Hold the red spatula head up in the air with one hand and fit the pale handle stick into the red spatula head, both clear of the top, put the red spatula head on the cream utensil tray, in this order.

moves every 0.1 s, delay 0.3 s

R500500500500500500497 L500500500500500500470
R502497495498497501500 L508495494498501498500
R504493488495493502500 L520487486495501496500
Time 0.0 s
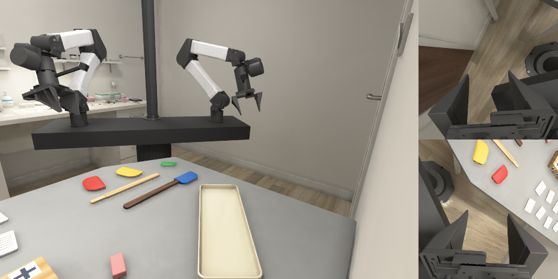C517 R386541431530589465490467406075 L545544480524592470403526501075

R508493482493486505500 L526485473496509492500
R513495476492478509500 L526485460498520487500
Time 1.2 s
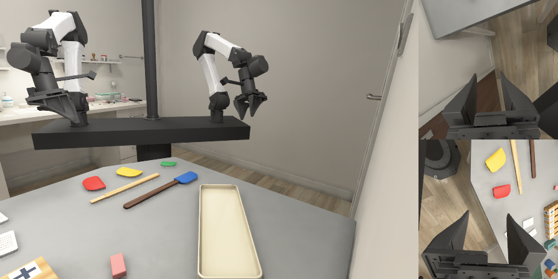C517 R398546420528594480554467422072 L534545454518588456443546568045

R511514487498460513500 L464493450495549472500
R509515488499460514500 L464494448494549471500
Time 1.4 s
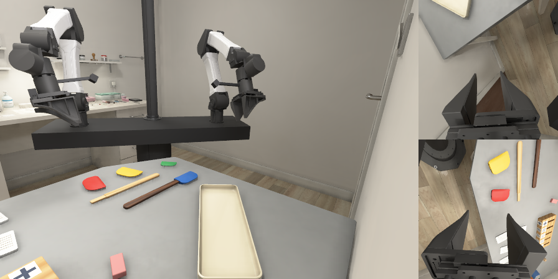C517 R401548418526595483568469433072 L528545448515586452465550579045

R508516489500459513500 L464495447493549471500
R508515487500459513500 L464496448492549471500
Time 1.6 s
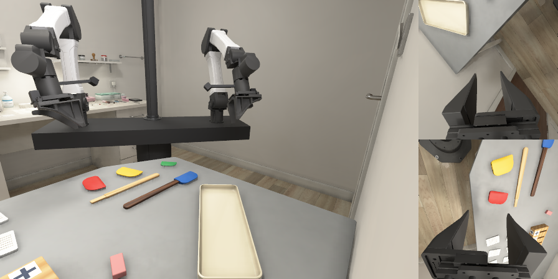C517 R404549415524596486579472446072 L521545442512585449488553584045

R508515486500459512500 L463497449491550471500
R509515486499458512500 L461497451490550471500
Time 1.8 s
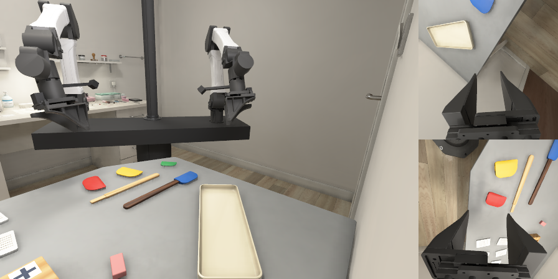C517 R405551413522597489586475456072 L517546438510584446507554584045

R509515487500458512500 L459497452489550472500
R509515487500458512500 L455497452487551473500
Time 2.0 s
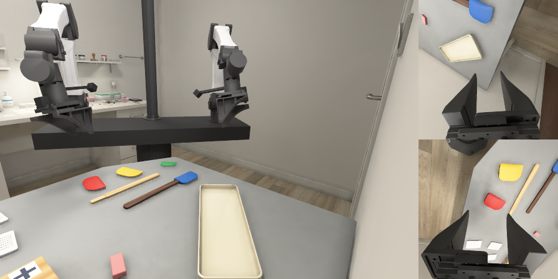C517 R408553411518598493595481476072 L509546430505581442537552577045

R509516486501458511500 L453497451486552473500
R509517485501458511500 L453497450485552473500
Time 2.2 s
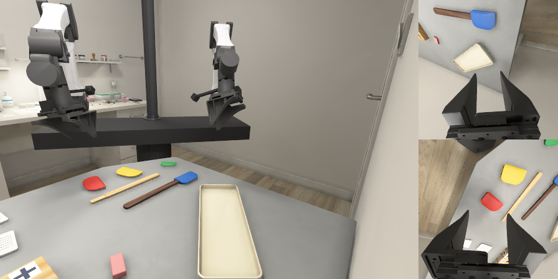C517 R410555408515599495599485494072 L503547425500579439559549564045

R509519485502458511500 L452497450484552473500
R509520485502458511500 L451497450483552473500
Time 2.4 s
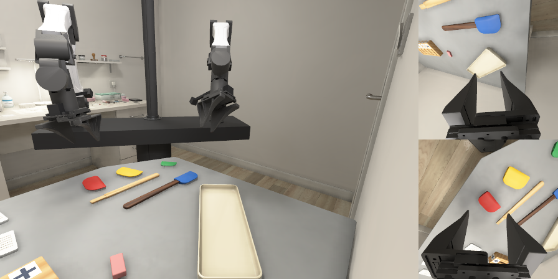C517 R412557406511599497599489511072 L496547419494577437576544547045

R508524486503459511500 L453497453482550474500
R507528486503462510500 L455499456482548475500
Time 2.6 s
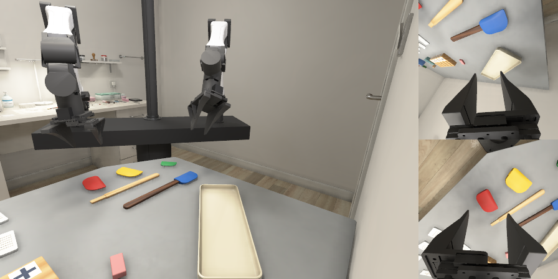C517 R414560403508600498596493528072 L489548413489575435589536526045

R504535489503468509500 L460499460483544478500
R501541494 L465499464484538481500
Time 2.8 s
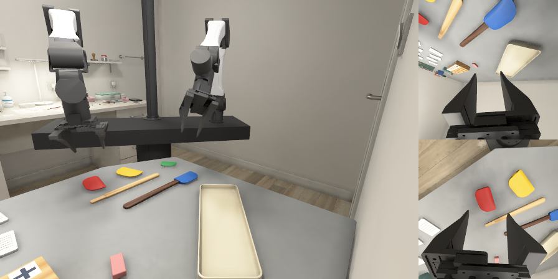C517 R417562401504600499589496544072 L483548407483573433596527504045

R498540497501486505500 L472498469487531485500
R499533497 L479497475489524489500
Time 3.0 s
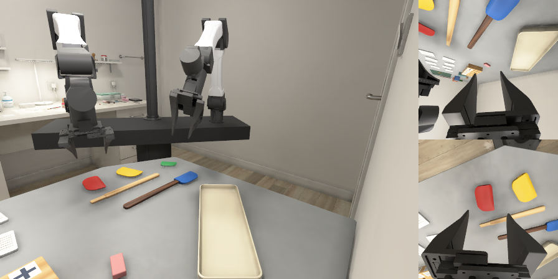C517 R418566399501600501582499558072 L477548402477570433597516483045

R499525496498495501500 L484497481492518492500
R499518498
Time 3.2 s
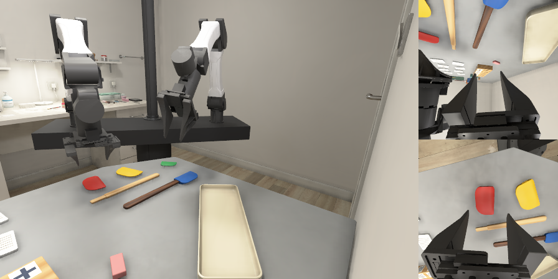C517 R418571399498600503577500564072 L473549398472569433595508468045

hold
hold
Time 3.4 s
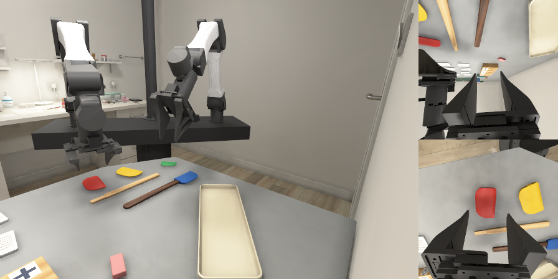C517 R418574399498600502576500566072 L471548396469568433592502460045

hold
hold
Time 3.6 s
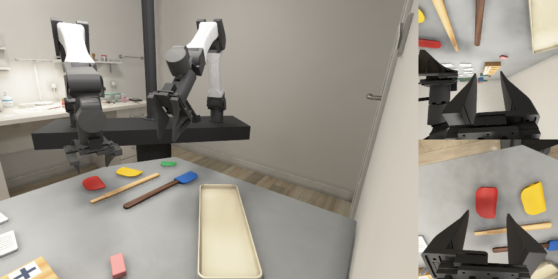C517 R418575398498600501575501566072 L471548395469567433590500457045

R497512503
R497514502501497502500
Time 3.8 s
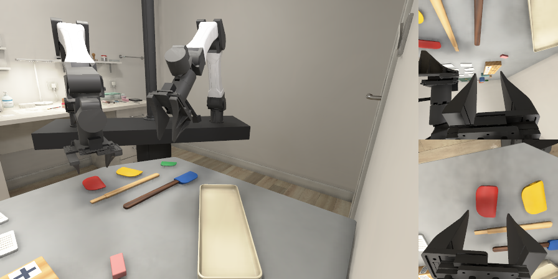C517 R418575398499600500575501566072 L471548395468567433590499456045

R498518501500496502500
R498525499500495503500
R498531499499494503500
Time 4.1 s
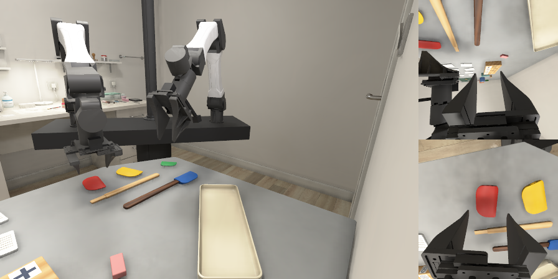C517 R418575398499600500575501566072 L471548395468567433590499456045

R498536499499494503500
R498537500
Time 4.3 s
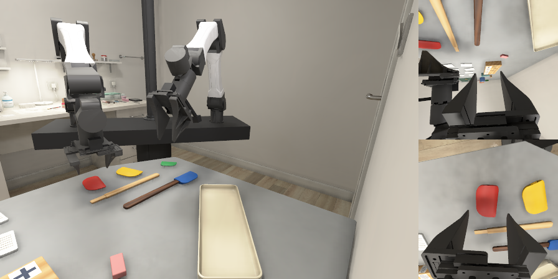C517 R419576397499600500574501567072 L471548395468567433590499456045

R499532500
R500527500
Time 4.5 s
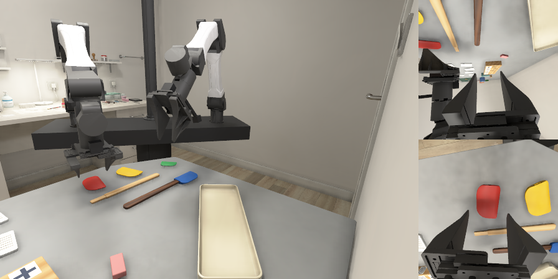C517 R418579397498600499573502568072 L471548395468567433590499456045

R500523500
R499520501500497501500
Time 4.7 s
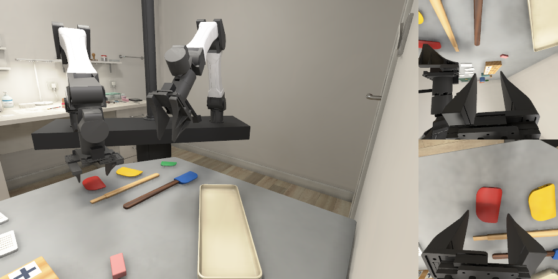C517 R418583397497600499572502569072 L471548395468567433590499456045

R499519502
R498519504
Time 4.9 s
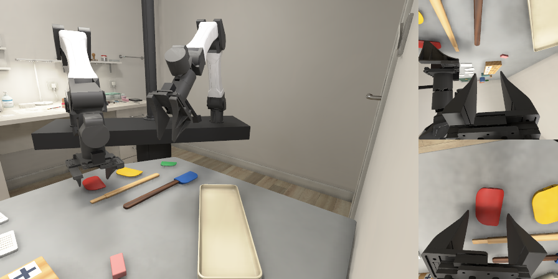C517 R419585396498600498572503569072 L471548395468567433590499456045

R497518505
R497517505
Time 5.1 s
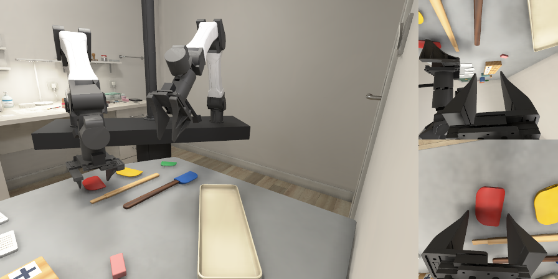C517 R419586396498600498572503569072 L471548395468567433590499456045

R497516505
R497516505502498502471
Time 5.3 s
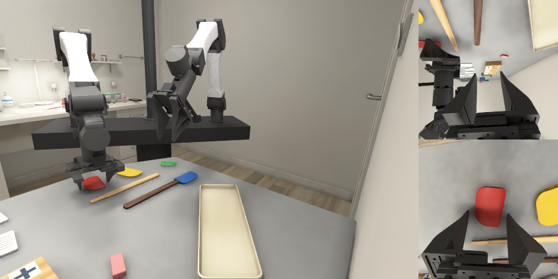C517 R419586396498600498572503569072 L471548395468567433590499456045

hold
R495516505
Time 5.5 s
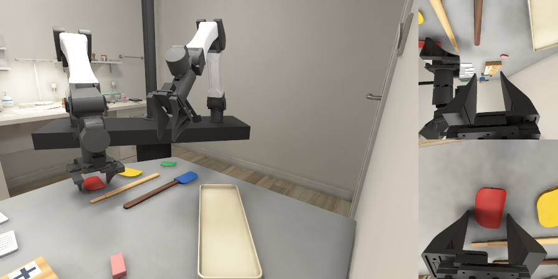C517 R419587396498600498572503570072 L471548395468567433590499456045

hold
R494516505502498503493
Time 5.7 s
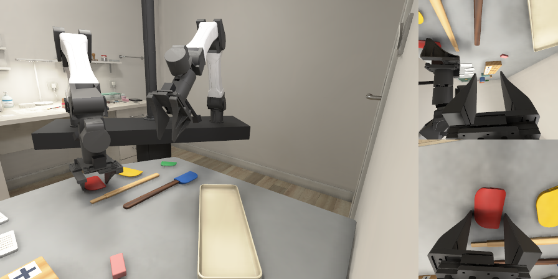C517 R419587396499600498572502570048 L471548395468567433590499456045

hold
hold
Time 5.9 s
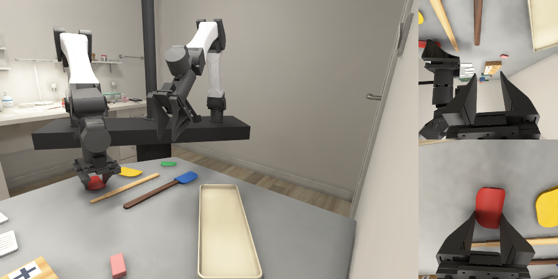C517 R419587396499600498572502570046 L471548395468567433590499456045

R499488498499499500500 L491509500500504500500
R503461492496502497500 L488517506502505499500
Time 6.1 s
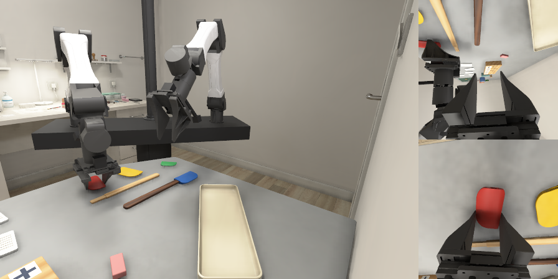C517 R419587396499600498572502570044 L471548395468567433590499456045

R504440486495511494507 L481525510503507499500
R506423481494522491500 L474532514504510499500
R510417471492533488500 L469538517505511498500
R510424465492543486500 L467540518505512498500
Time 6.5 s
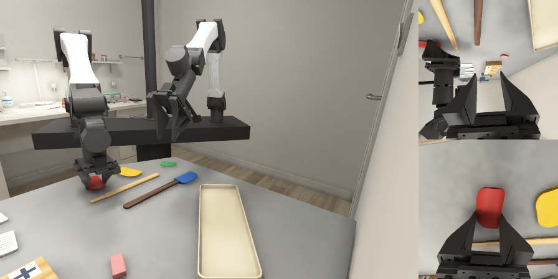C517 R419587396499600498572502570044 L470548395468567433590499456045

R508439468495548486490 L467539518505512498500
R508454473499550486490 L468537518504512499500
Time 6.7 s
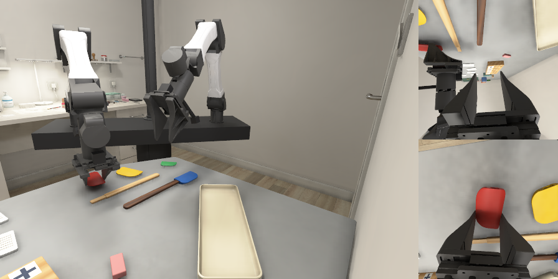C517 R419578394501600496576502565047 L467550396466568435588499453045

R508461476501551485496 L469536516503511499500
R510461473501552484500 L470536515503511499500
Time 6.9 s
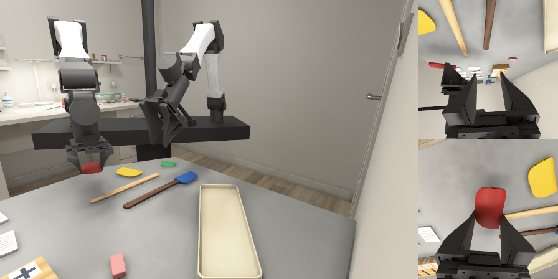C517 R421570389506599490584500554048 L464554398464569437587499450045

R511461470500552483500 L472538514503511499500
R511461466500552481500 L474539513503510499500
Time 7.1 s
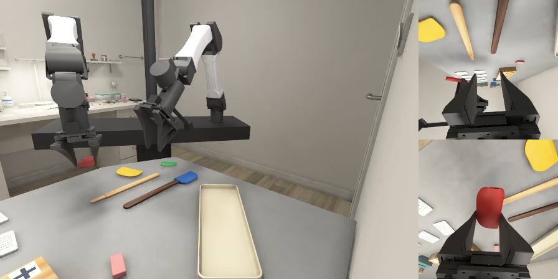C517 R421563383510599486595495531044 L458558401462571441584500445045

R511463463498550480500 L479542511502508499500
R512465462497547479500 L484543509
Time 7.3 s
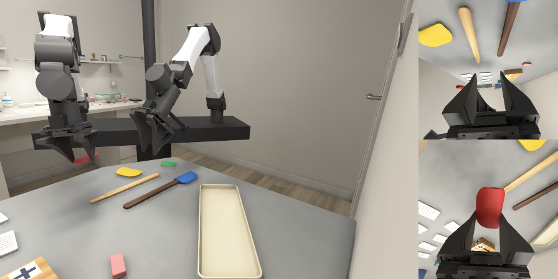C517 R422559380513598483599489510045 L454562402460572443581500442045

R512467465497541480500 L490541507501505500500
R513467467495535481500 L494537506
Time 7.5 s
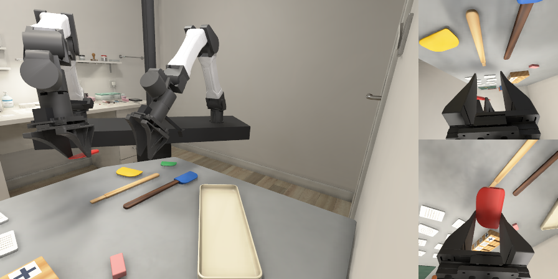C517 R423554375515597479598482488045 L451566404458573446579500439045

R512467471494528483500 L497529503
R510469476494521486500 L497521501
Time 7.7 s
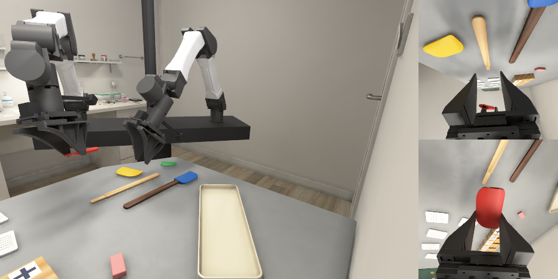C517 R423552371517596477592476469045 L449571405457573447578500437045

L497515500
hold
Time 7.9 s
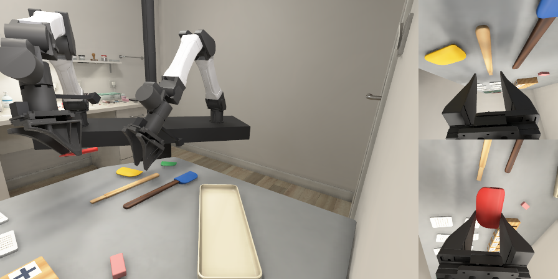C517 R424551368519595474585471455045 L449576406457574448578501437045

hold
L499512504
